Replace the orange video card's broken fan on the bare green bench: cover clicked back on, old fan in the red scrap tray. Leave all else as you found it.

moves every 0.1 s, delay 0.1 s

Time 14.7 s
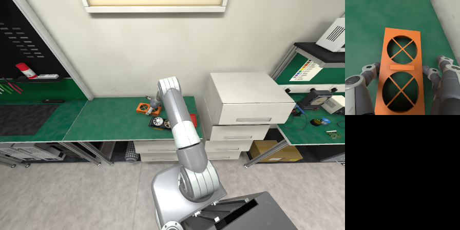C551 R437711445445581521523491597106t500432676i530594677m500561678r470594677e490587360

Rt500492500i500517491m500509500r500517491
R500496500t500493500i500517490m500509500r500517490
R500489499t500498500i500516489r500516489
R500477499t500501500i500513490m500502500r500513490
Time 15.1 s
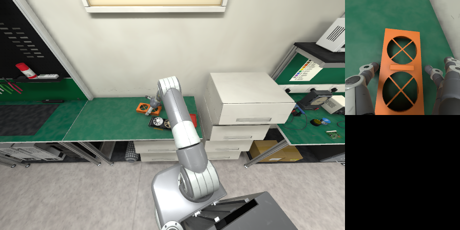C551 R437710445445581521523491597125t500424676i530611667m500571678r470611667e490587360

R501467499t500499500i500511491m500498500r500511491
R506461495t500507500m500489500
R512460489499501500500t500512500m500489500
R522471480499503501500m500489500
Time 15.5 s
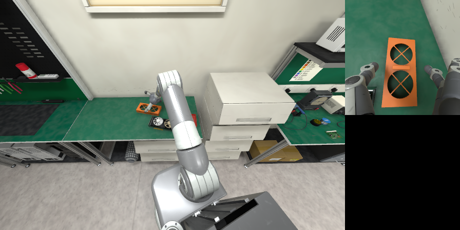C551 R439695443445581521524491597117t500426677i530622659m500567678r470622659e491577356

R531487471499505502500t500508499m500489500e518468485
R536498466498505501500t500506499m500488500
R537502466498505501500t500505500m500488500
R537503466498505501500t500507500m500488495
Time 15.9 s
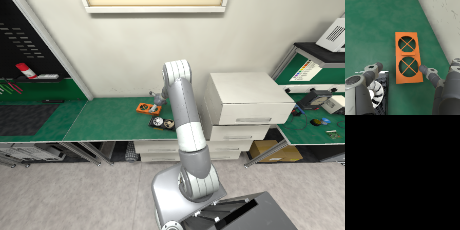C551 R452689430445580524531493595093t500436676i530623659m500553678r470623659e498562349

R537502465498505501500t500509500m500488489
R537502465498505502500t500510500m500487483
R537502465498505502500t500510500m500489487
R536502466498504501500t500510497m500497493
